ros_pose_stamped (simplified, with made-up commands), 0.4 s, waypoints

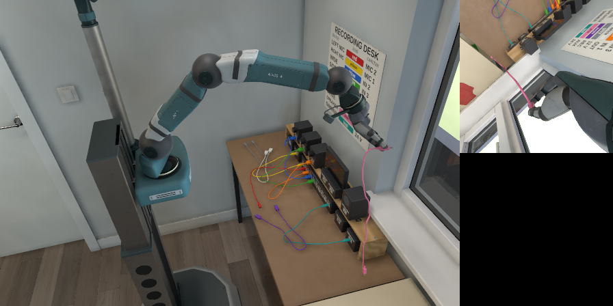R 708 -298 596, 40 -76 -51, 38 65 -66, 1, tips 10 35 125, 17 55 126, 6 46 62. Base. Camera 164 -1003 1219, 12 79 -60, 97 -21 -9
pose: {position: {x: 0.7081, y: -0.2983, z: 0.5964}, orientation: {x: 0.089, y: 0.865, z: -0.411, w: 0.273}}
gripper: {position: 0.0010}
thumb: {thumb_x: 0.0101, thumb_y: 0.0346, thumb_z: 0.1246}
index: {index_x: 0.0170, index_y: 0.0555, index_z: 0.1259}
middle: {middle_x: 0.0063, middle_y: 0.0456, middle_z: 0.0624}
base: {forward: 0.0000, left: 0.0000, turn_left: 0.000}

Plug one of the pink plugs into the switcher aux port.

pose: {position: {x: 0.7079, y: -0.2981, z: 0.5968}, orientation: {x: 0.089, y: 0.865, z: -0.411, w: 0.273}}
gripper: {position: 0.0000}
thumb: {thumb_x: 0.0133, thumb_y: 0.0458, thumb_z: 0.1215}
index: {index_x: 0.0181, index_y: 0.0458, index_z: 0.1225}
middle: {middle_x: 0.0063, middle_y: 0.0452, middle_z: 0.0627}
base: {forward: 0.0001, left: 0.0000, turn_left: 0.000}
